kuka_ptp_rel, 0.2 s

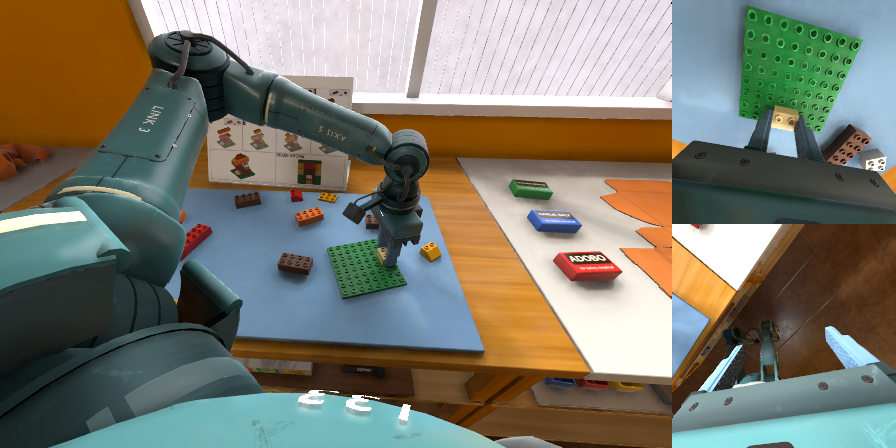R joints -9 130 33 103 -47 97 -149, 359 -319 300, 0 0 -100, 0 -100 0, 110. L joints 113 42 -120 110 -79 71 -156, 430 182 39, 0 0 -100, 61 79 0, 30. Torso joints 260. Base. Head 38 41. Camera 96 52 416, 59 46 -66, 61 -79 0

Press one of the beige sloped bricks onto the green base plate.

R: PTP_REL {A1 -0.07, A2 0.04, A3 0.01, A4 -0.06, A5 0.00, A6 -0.02, A7 -0.03}
L: PTP_REL {A1 -0.37, A2 -0.38, A3 0.07, A4 -0.80, A5 0.05, A6 -0.07, A7 -0.38}
L: GRIP(0.2)
